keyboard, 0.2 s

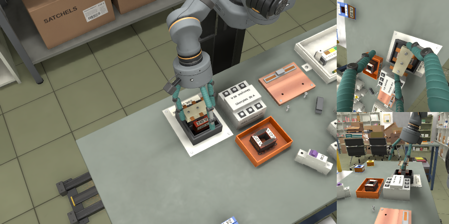R 50 933 544, 16 93 -33, -98 18 3, 104. Camera 2072, -5 86 51, 100 5 0

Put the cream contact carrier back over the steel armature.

> d3 f3 w1 q1 x3
